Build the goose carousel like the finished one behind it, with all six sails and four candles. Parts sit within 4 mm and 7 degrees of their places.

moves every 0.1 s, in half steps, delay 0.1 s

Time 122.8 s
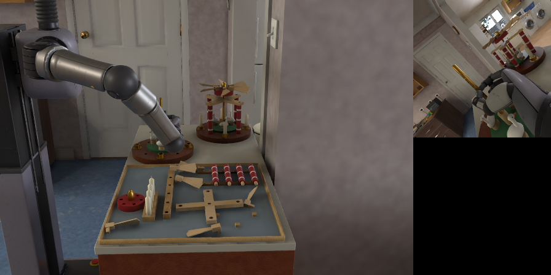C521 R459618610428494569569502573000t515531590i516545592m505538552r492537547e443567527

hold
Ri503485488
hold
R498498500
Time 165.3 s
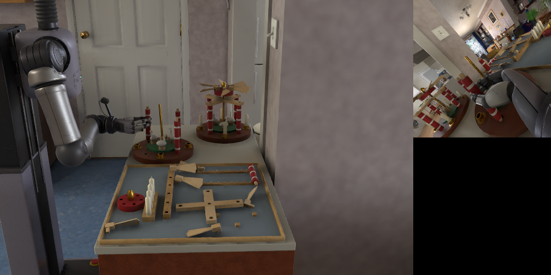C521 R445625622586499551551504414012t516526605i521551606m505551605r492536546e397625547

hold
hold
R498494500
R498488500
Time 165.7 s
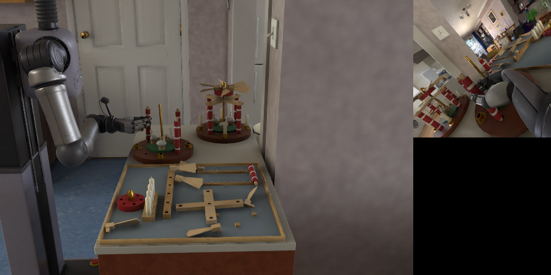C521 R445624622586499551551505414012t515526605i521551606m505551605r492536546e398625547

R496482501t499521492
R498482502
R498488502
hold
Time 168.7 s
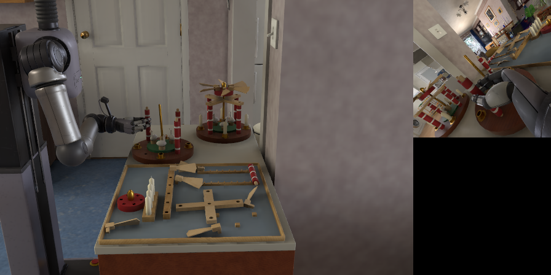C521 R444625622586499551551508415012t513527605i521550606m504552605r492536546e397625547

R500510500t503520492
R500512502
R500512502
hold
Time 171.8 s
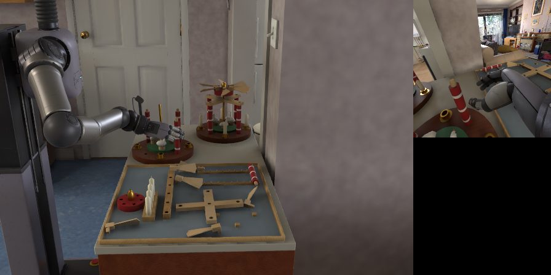C521 R477626584553558561579492439029t513518605i520561605m505560605r492534555e409590503

R626510440441466520500e551452508
R627510441440464516500e557462521
R625508442438464515500e563464530
R625506440439466510500e567466539
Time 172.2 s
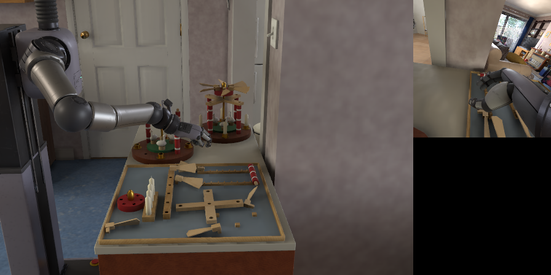C521 R498629573533582546591485461029t513518605i520561605m505560605r492534555e418580503

R623502440440466506500e569468547
R621504441442468504500e568470555
R617508442444468503500e568474564
R598518451453474501500e558486564
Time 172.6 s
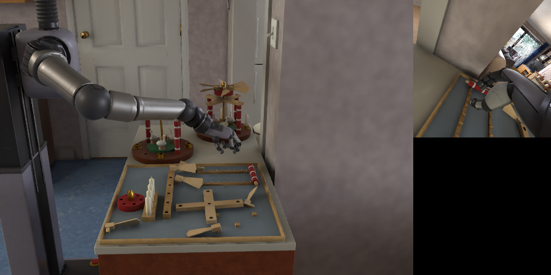C521 R519631562522595520597480486029t513518605i520561605m505560605r492534555e429575511

R567532468467482501500e542502555
R536536485e522514538
hold
R502510500498500498500
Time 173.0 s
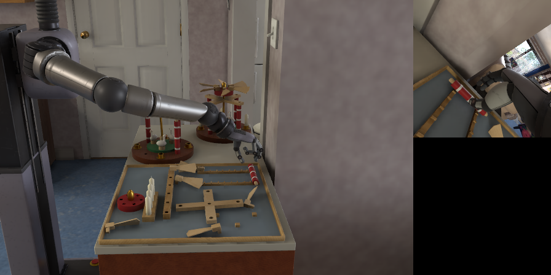C521 R533635555520598501598480503029t513518605i520561605m505560605r492534555e438574521

hold
hold
hold
hold
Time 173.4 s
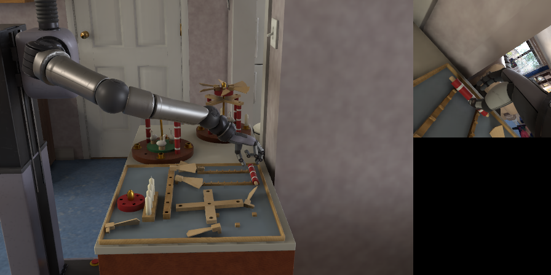C521 R534637555521598501598479503029t513518605i520561605m505560605r492534555e438575522

hold
R496498501
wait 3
R500514502
R504528501
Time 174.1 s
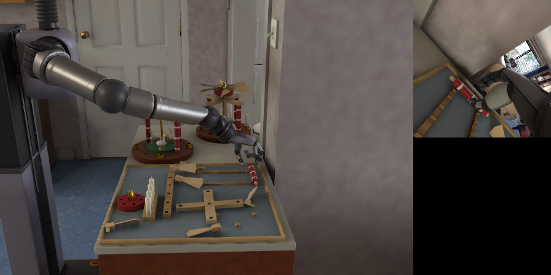C521 R534637554521598500598479503029t513518605i520561605m505560605r492534555e438575521

R507542503
R509540502
R505530503
hold
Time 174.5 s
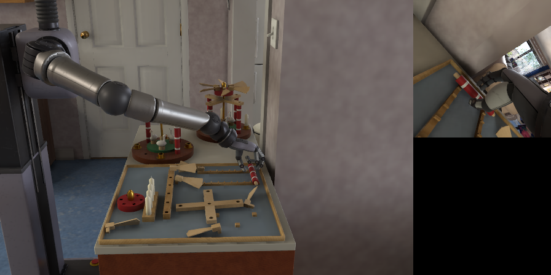C521 R535643555521598501598479503029t513518605i520561605m505560605r492534555e439577525

hold
Rt500505500i500496500m500496500
R498498500t500506500i500495500m500495500
Rt500506500i500495500m500495500
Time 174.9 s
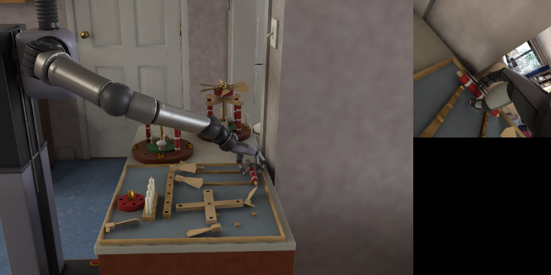C521 R535645555521598501598479503027t513519605i520560605m505559605r492534555e439578526

Rt500505500i500495500m500495500
Rt500505500i500495500m500495500
Rt500505500i500495500m500497500
Rt500502499i500499500
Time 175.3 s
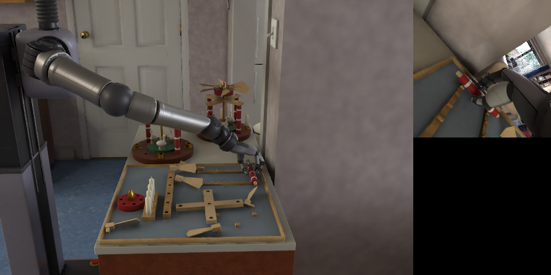C521 R535645554521598501598479503015t513525605i520554606m505553606r492534555e439578526

Rt501510497i499496499m500495498r500500499
Rt501517494i498493497m499492496r500500498
Rt502521492i498490496m499490495r500500497
hold
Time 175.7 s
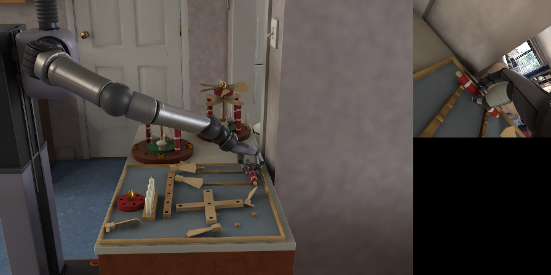C521 R535645554521598500598479503013t513527605i520553606m506553606r492534554e439578526

Ri499490497m500490496r500500498
Rr500500498
Rr500500498
R500500502
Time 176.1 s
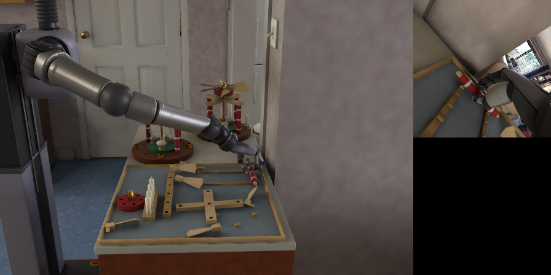C521 R535645554521598500598479503012t513528604i520552605m506552605r492534551e439578526

Rr500500498
hold
hold
R495478503502500500500r500501499
R485460507508502500500
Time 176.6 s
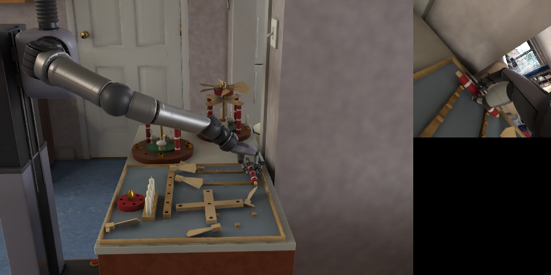C521 R535645554521598500598479503012t513528604i520552605m506552605r492534549e439578526

R455450517522504500500
R419456533539508500500r500501499e443496420
R392462542551510498500
R383460546557512499500
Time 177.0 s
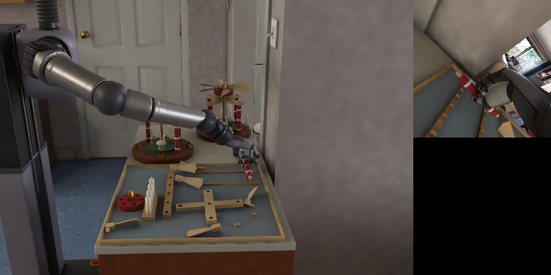C521 R529639557521597511598479498012t513528604i520552605m506552605r492535548e435576518

R381456547558512496500
R381452549558512496500
R383450548558512494500e411512443
R385446548558510494500e412510451
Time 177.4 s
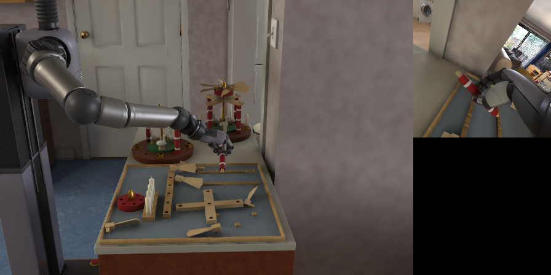C521 R509631565524588540597481484012t513528604i520552605m506552605r492536547e421577504

R385444546558510494500e414508458
R387444547556510493500
R388448549558512492500
R388454553561512490500
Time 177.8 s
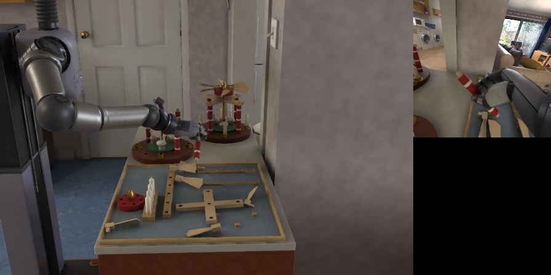C521 R490622574530569565595485472012t513528604i520552605m506552605r492536547e406579497

R385464558565512489500
R384476560567512486500
R381496557562512485500e439560512
R380516553558512484500e435572521
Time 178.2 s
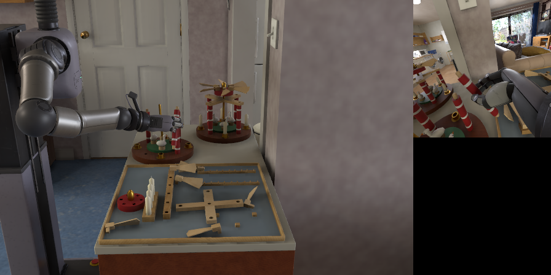C521 R471614583539540583592492461012t513528604i520552605m506552605r492536547e396582494

R381532549552510485500e433578530
R390542543546508486500e438572537
R419550533533504491500e454558534
R451550522519502494500
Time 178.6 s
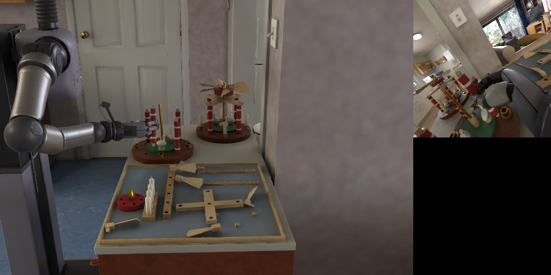C521 R451618591547509588588498453012t513528604i520552605m506552605r492536547e385594499

R480538510
R493520506
hold
R500500502
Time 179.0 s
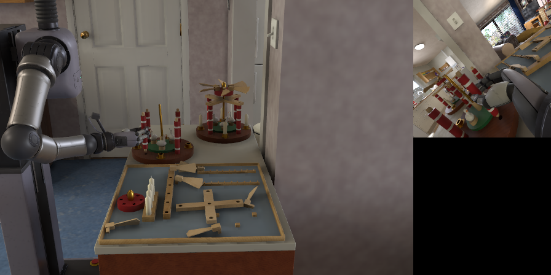C521 R445624593548500588588500452012t513528604i520552605m506552605r492536547e381600502

hold
hold
R502504500500500502500
R504508499
R504510499
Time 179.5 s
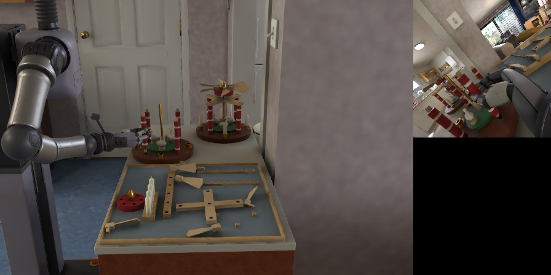C521 R445625593548501588588501452012t513528604i520552605m506552605r492536547e381600502

R502508502
R500508502
hold
R500506502
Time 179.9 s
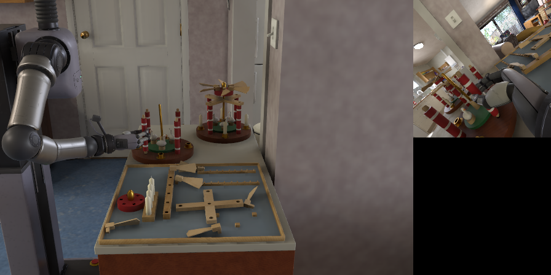C521 R445626593548501588588501452012t513528604i520552605m506552605r492536547e381600502

R500504502
R500506502
R500506502
R500508502
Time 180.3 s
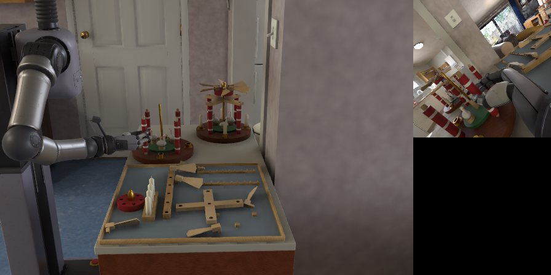C521 R445627593548501588588501452012t513528604i520552605m506552605r492536547e381600503

R500510502
R500512502
R500512502t503519493m499489495r499501499
R500508502
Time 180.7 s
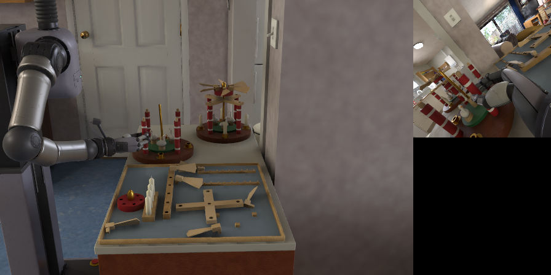C521 R445629593548501588588501452012t513528604i520552605m506552605r492536547e381601503

hold
R500502502498500502500
hold
hold
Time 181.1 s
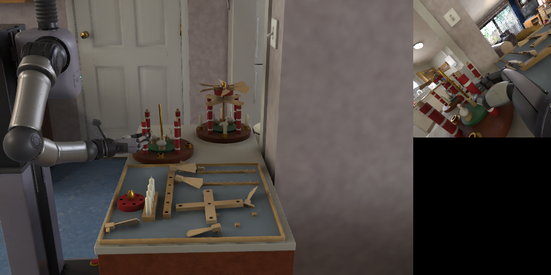C521 R445630593548501588588501452012t514528604i520552605m506552605r491537546e381601504

hold
R500502500500500500500t501515495i498492497m499492496
Rt500505499i499497499m500497499
Rt500499500i500501500m500501500
R500502502t500498500i501502500m500502500
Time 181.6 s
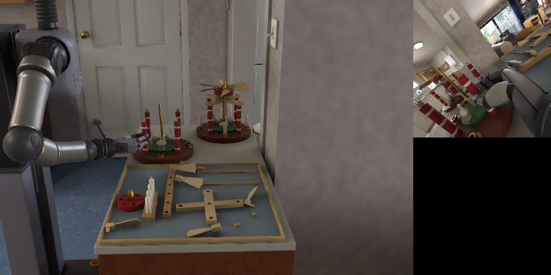C521 R445630593548501588588501452013t514526605i520552605m506552605r491537546e381601503

Rt500497500i500504500m500504500
Rt500496500i500505500m500504500
Rt499493500i500506500m500507500r500499504
Rm499505500
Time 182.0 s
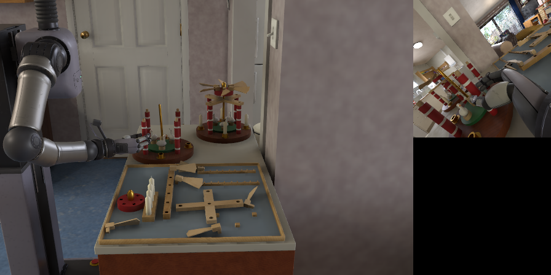C521 R445630593548501588588501452022t514523605i520557605m506557605r491536546e381601503

Ri500503500r500499504
Rr501499504
Rr501499504
Rr500499504
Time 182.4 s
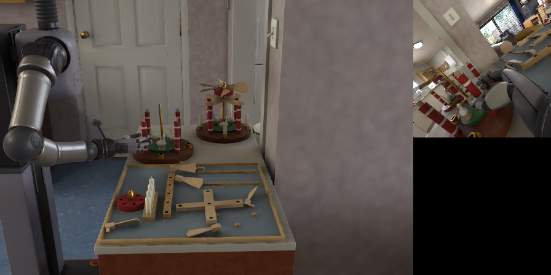C521 R445630593548501588588501452030t513518605i521561605m505561605r491535552e381601503

R500500500
R491500487
R484498471
R477498460
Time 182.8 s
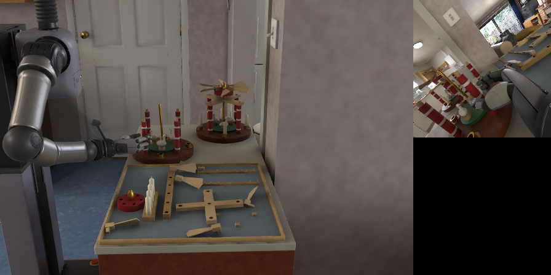C521 R444630592548501588588501452030t513518605i520561605m505561605r491534555e381601503

R477498460e489464474
R485500475
R491500487
hold
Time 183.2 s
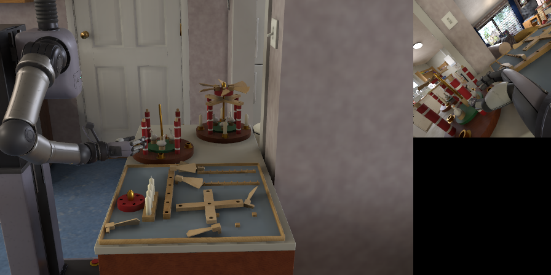C521 R441630586548501588588501452030t513518605i520561605m505561605r491534555e380595499

hold
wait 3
R502502502
hold
hold
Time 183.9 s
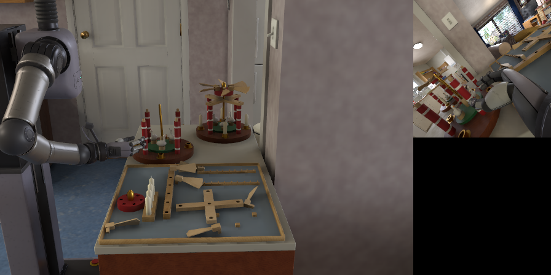C521 R441630585548501588588501452030t513518605i520561605m505561605r491534555e380595499

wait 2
Rt500497500i499504501m500496498
Rt499489501i497513502m499486489
Rt499479500i496522500m499478474
Rt500476498i495522497m500481467
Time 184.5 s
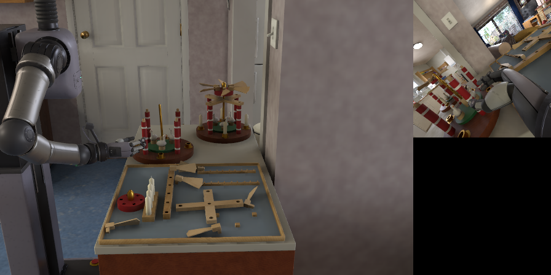C521 R441630585548501588588501452034t513514605i519566607m505555602r491534555e380595499

Rt501482498i495515497m501490473
hold
Rm500499494
Rt500499500m500500496
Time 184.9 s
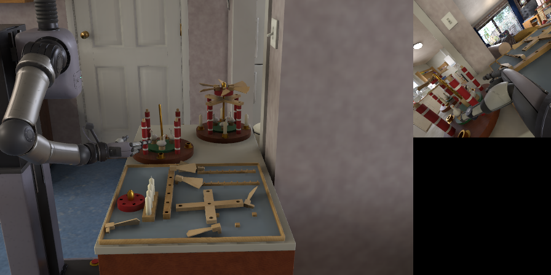C521 R441630585548501588588501452059t513490604i514589604m505536567r491534555e380595499

Rm500501497
R502500500t500507501i500493501
R509498484493498504500t500512501i500483501
R514494460483494508500t500513501i500484501
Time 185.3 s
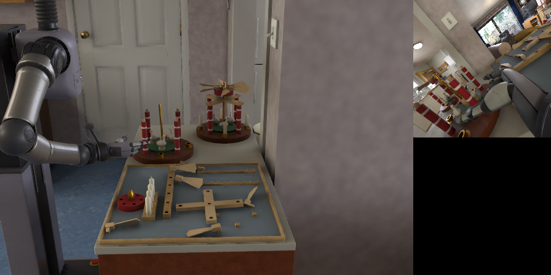C521 R441630585548501588588501452058t513491604i513587604m505537563r491534555e380595499

R524490428470490514500t500512500i500487500
R531486404461486518500t500512500i500487500
R538484386453482522500t500513500i500489500
R538480378449480523500t500511500i500495500
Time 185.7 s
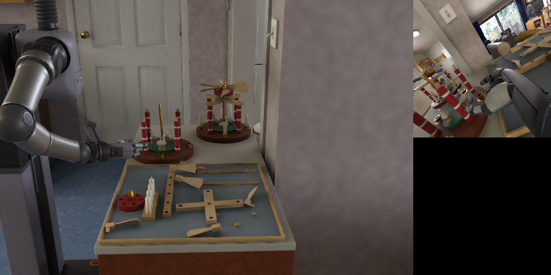C521 R444630575543517589590501456032t513507605i513567605m505537563r491534555e383580492

R532480375445480521500t500499500e516324491
R526480376441480520500t500504499i500493499m500500499r500500499e512334508
R522480379437478519500t500503500i500498500r501500500e508350521
R522480379435478519500t500508499i500494499e504372530
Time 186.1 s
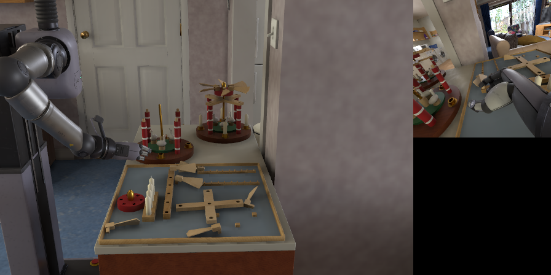C521 R449628554528549583595500467022t513514605i513561605m505537563r491534555e387550489

R524480379436478517500t500501500i500502500r500500501e502392532
R524482379436480515500t499500500m500500501e507414533
R526484378437480511500i499503501e519426535
R528484378436480509500
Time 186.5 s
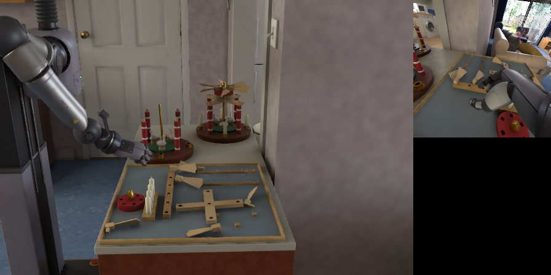C521 R453626532512578561598500480016t513519604i513559605m505537562r492534556e388530494

R530484378436478507500
R531486379436478505500
R527490384440480504500
R525498391444482503500
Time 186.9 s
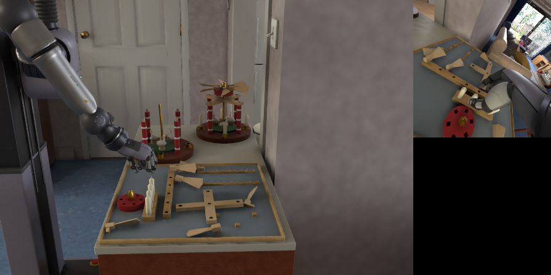C521 R458624510503596529600499493017t512518604i512561606m505537563r491534556e393520500

R518516419458486503500
R510534451474492501500
R504534481488496500500
hold
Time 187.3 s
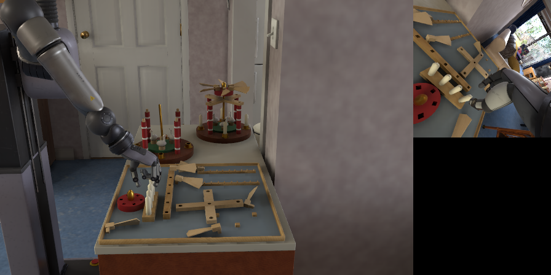C521 R461626493500600502600500502017t512518604i512561606m505537563r491534556e395523499

hold
hold
hold
hold
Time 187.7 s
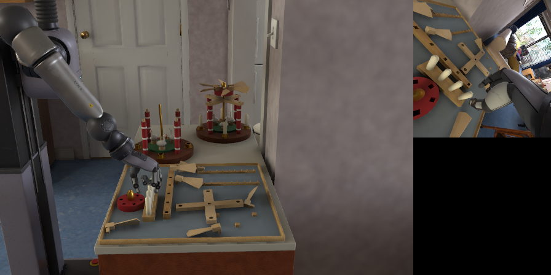C521 R462629493500600500600500503017t512518604i512561606m505537563r491534556e393527496

hold
hold
R498498502
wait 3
R500516502
R498532502
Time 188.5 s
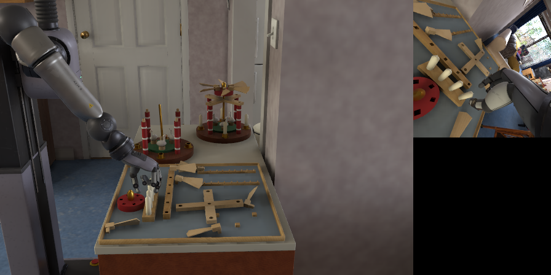C521 R461629492500600500600500503017t512518604i512561606m505537563r491534556e393527496

R498546502
R498544502
R498532502
hold
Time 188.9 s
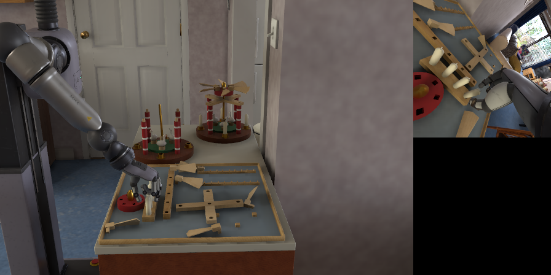C521 R461636492500600500600500503017t512518604i512561606m505537563r491534556e389535492

hold
Rt500504500i500495500
Rt500505500i500494500
Ri500494500
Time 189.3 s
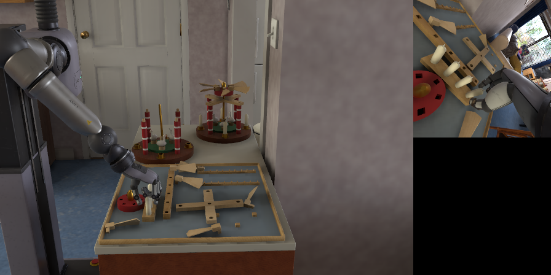C521 R461637493500600500600500503015t512520604i512558606m505537563r491534556e388538491

Rt500504500i500494500
Rt501504500i501494500
Ri501493500
Rt500504500i501493500
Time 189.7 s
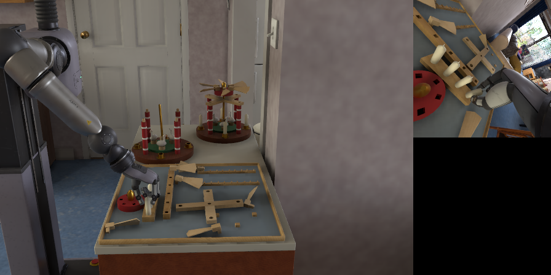C521 R461637493500600500600500503006t513525604i513551606m505537563r491534556e388538491

Rt499500500i500498499
Rt500506498i501493497m500500499r500500499
Rt501512496i502489495m500500497r500500497
Rt502515495i502487495
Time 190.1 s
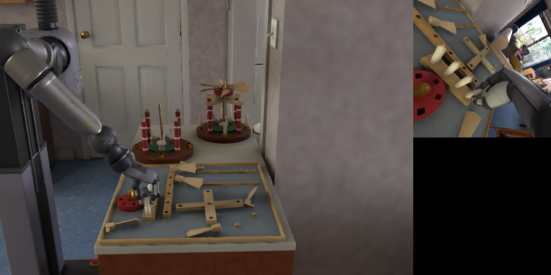C521 R461637493500600500600500503004t512526604i513548605m505537562r491534555e388538491

Rm500500497
R501500504i502487495m500500497r500500498
Rr500500498
Rm500500497r500500498
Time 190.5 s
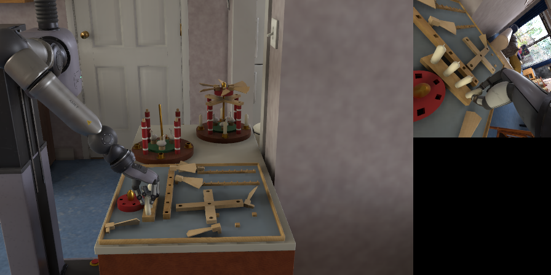C521 R461637493500600500600500503003t513527604i513548605m505537558r491534552e388538491

hold
Rm500500497r500500498
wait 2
R498476502m500500498r500501498
R504458507
